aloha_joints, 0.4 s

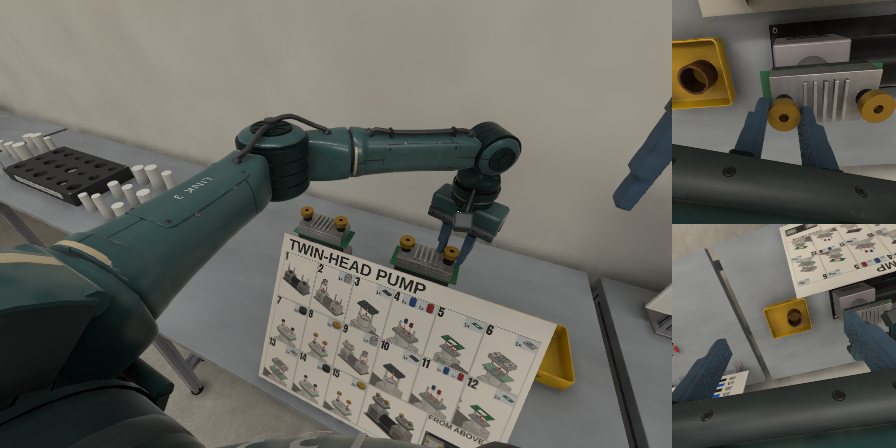R joints 136 35 -104 99 -52 97 -118, 393 -136 477, 0 0 -100, 0 100 0, 110. L joints 88 11 -90 66 88 -88 41, 547 32 217, 0 0 -100, 24 97 0, 29. Torso joints 452. Base. Head 29 40. Camera 103 41 610, 67 37 -64, 48 -88 0
[1.530, 0.185, -1.578, 1.144, 1.539, -1.540, 0.713, 0.26, 2.366, 0.605, -1.821, 1.722, -0.904, 1.701, -2.064, 1.00, 0.452, 0.000, 0.000, 0.000, 0.498, 0.700]

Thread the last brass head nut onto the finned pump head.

[1.529, 0.178, -1.579, 1.136, 1.536, -1.548, -0.191, 0.01, 2.368, 0.604, -1.821, 1.718, -0.902, 1.704, -2.066, 1.00, 0.451, 0.000, 0.000, 0.000, 0.498, 0.700]
